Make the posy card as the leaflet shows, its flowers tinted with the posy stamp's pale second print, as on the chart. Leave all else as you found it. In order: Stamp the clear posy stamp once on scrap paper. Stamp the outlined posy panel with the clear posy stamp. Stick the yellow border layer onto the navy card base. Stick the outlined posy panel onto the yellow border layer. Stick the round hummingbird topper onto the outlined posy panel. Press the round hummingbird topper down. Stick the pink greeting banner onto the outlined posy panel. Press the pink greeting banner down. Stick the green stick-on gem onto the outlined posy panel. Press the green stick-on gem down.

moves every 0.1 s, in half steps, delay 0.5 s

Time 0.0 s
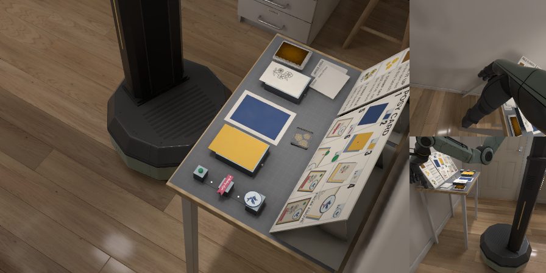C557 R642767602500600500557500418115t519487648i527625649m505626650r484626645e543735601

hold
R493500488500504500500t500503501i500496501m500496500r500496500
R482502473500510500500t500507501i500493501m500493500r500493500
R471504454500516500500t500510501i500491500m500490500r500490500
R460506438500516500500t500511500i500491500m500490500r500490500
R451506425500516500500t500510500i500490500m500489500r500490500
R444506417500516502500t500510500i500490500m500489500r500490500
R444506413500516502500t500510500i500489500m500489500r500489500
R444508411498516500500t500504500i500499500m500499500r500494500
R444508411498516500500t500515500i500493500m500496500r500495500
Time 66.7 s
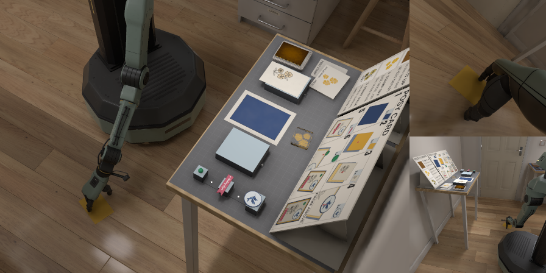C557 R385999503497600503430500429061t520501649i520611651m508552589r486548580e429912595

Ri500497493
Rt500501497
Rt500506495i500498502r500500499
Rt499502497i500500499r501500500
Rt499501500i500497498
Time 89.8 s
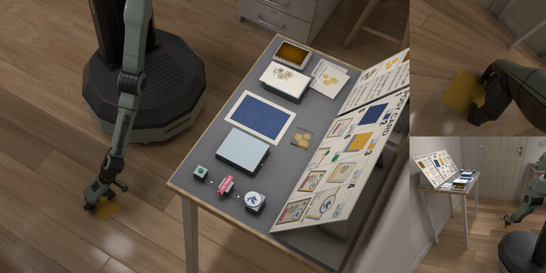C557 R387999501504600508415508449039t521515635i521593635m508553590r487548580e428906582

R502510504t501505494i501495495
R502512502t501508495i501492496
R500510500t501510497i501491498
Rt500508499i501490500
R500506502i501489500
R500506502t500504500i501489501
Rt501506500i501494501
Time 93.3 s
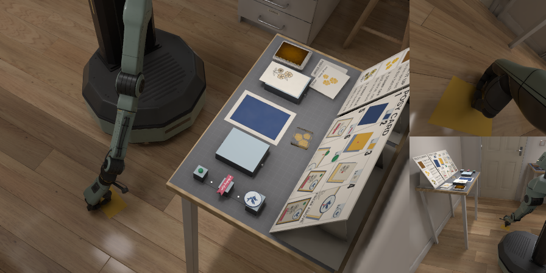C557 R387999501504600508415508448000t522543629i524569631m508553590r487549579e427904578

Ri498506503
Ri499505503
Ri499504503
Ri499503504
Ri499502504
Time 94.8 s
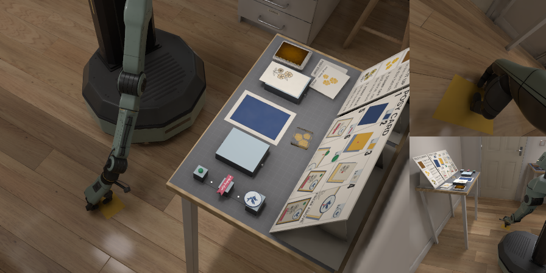C557 R387999501497600503414499448008t522538628i523577632m508553590r487549579e429906581

R500500500500500500500t500499502i500498499
Rt500498502i500497499
Ri500498498
hold
R500500500i500500499
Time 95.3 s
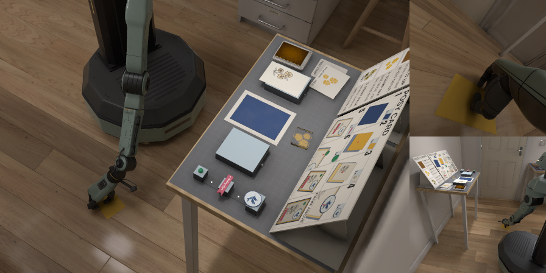C557 R387999501486599497416486448008t522538628i523578633m508553590r487549579e431907582

hold
hold
hold
Rt501499500
R500500500
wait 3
R500502502t501496501i500503500
R500504506t500491501i499507500
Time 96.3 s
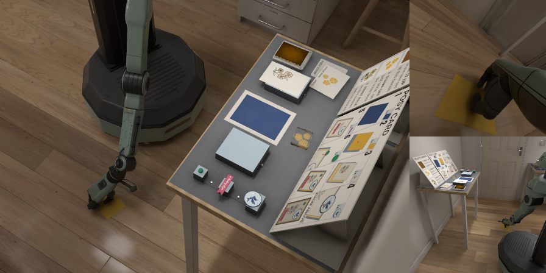C557 R387999501486599497416486448007t522538629i524575631m508553590r487549579e431907582

R503506508t501488500i499509500
Rt500484501i499510500
Rt500483502i499508499
Rt499485502
Rt500488502
Rt502491500
Rt501493500
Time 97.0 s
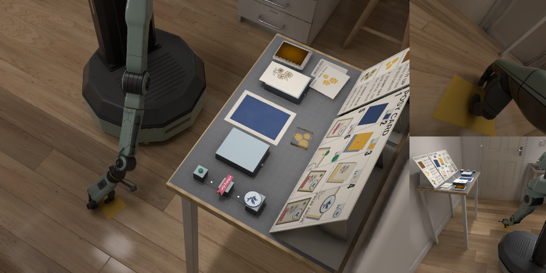C557 R387999501486599497416486448016t523532628i523582631m508553590r487549579e432907583

Rt501494500
Rt501495500
Rt501496500
R503508510t502497499
hold
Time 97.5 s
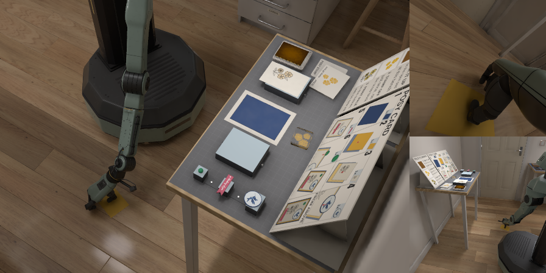C557 R387999500486599497416487448033t522519629i522590630m508553590r487549579e431907583

Rt502498499
Rt503498500
R503506508t504499500
Rt504499500
Rt504499500
Rt504499500
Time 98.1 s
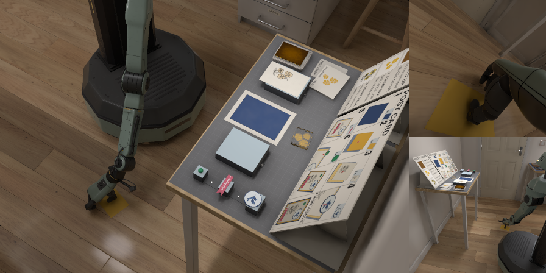C557 R387999500487599497416487448033t522519628i522590630m508553590r487549579e431907583

Rt504500500
R502502504500502500500t501496506i499503506
R500492504504502496500t499491513i498505510
R498484504506502494500t498488516i498509515
R500484504505500492500t497488514i499505513
R500490506505500492500t500489508
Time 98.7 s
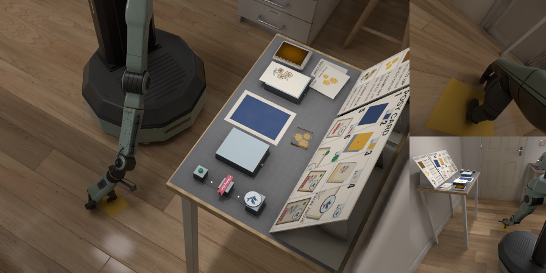C557 R387999501486599497416487448032t524521627i522590630m508553590r487549579e431908583

R500494506t500490504i500502504
R502496504t499491500
hold
R500498500t501497499
Rt500500499
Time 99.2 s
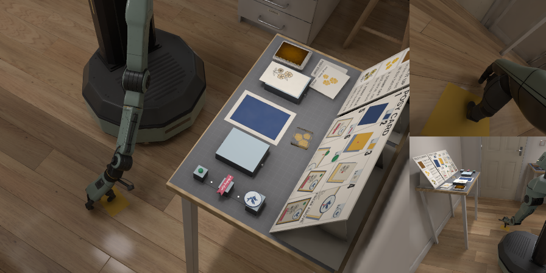C557 R387999501492600501415493448041t523516643i519600646m508553590r487549579e432909587

Rt501501500
Rt503502501
Rt502503501
Rt498505501
Rt495504502
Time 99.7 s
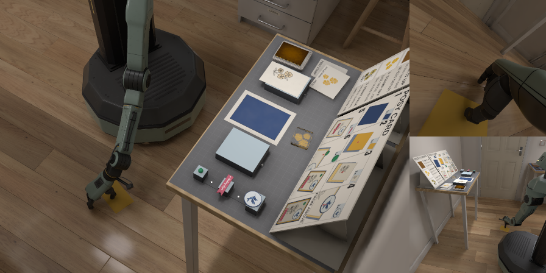C557 R387999502494600502415496448055t522504646i519602650m508553590r487549579e432910589

hold
hold
hold
Rt499501500i500501500
R500494500t499503497i500498496
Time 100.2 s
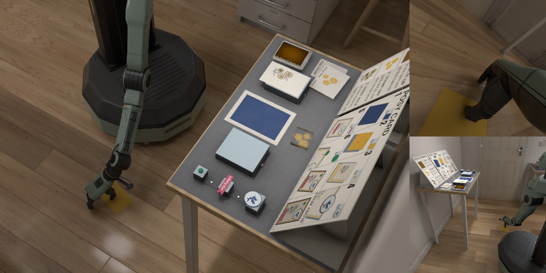C557 R387999502493600502415495448051t524508647i519602650m508553590r487549579e432910589

R500488500500500498500t500507489i500494490
R498484498502500498500t502510482i501491485
R498480498i501496492
R500476500502500498500i502497492
R500474500t499501498
R500470500t500501500
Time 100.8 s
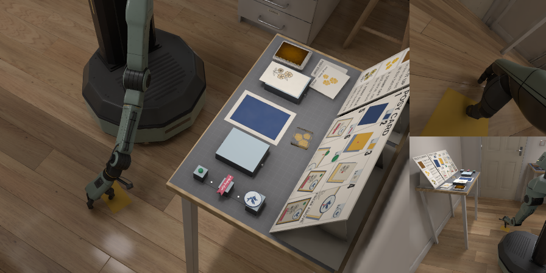C557 R387999502493600502415495448047t519511648i519601649m508553590r487549579e432910590

R500468500502500498500
R500470500
R500474500502500498500
R500478500
R498480498500500498500
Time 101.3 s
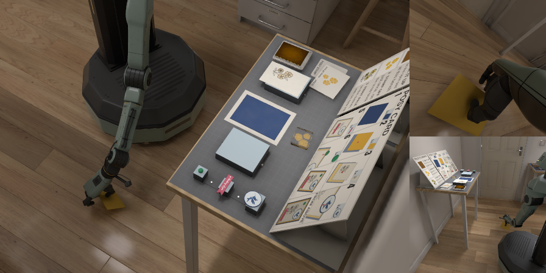C557 R387999502495600503415498448032t521521630i522591633m508553590r487549579e432912593

R500488498
R500496500
hold
hold
Rt500501498i500498498
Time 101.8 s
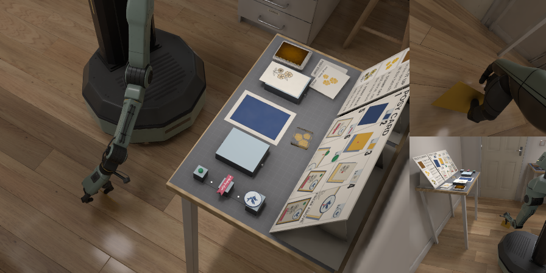C557 R387999502497600504415499448031t521522631i522591632m508553590r487549579e433913597

Rt501504498i501495498
hold
Rt501503500i501495500
Ri500495500
Rt500503500i500495500
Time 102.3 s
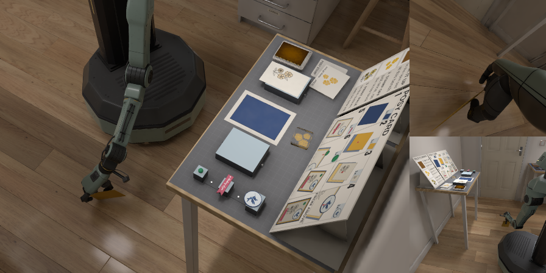C557 R387999501497600504415500448031t521522631i522591632m508553590r487549579e433913597

Rt500504500i500495500
Rt500504499i501495500
Rt500503499i501495500
Rt500503500i501495500
Rt499503500i500495500
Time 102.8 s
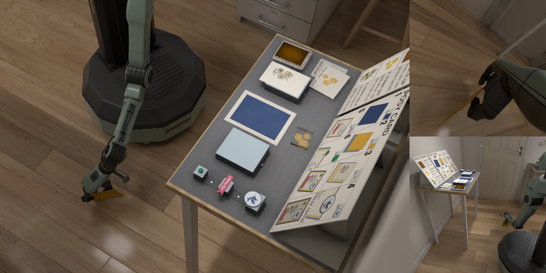C557 R387999502497600504415500448023t522526629i523584630m508553590r487549579e433913597

Rt500503500i500495500
Rt500504500i500495500
Rt500504500i500495500
Rt500504500i501495500
Rt500504500i501495500
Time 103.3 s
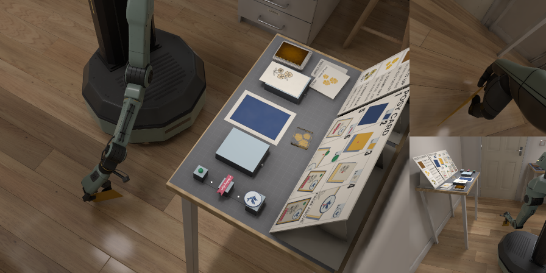C557 R387999502497600504415500448014t523532628i524576630m508553590r487549579e433913597

Rt500504500i501495500
Rt500505500i500501500
Rt500501499i500499499m500500499
Rt500503498i500496498m500500497r500500498
Ri501494497m500499496r500500496
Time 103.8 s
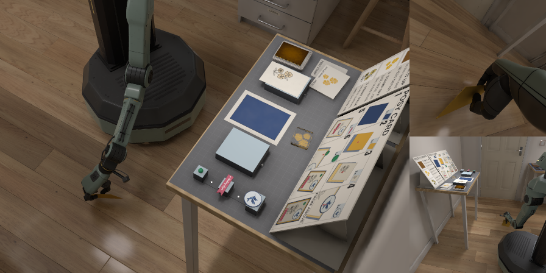C557 R387999502497600504415500448004t522537629i524569631m508553590r487549579e433913597

Rt501504498i501495498m500500496
Rm500500496r500500497
Rt500504498i500497499m500500496r500500497
Rt500504499i500497499m500500496r500500497
R500498500m500500496r500501497
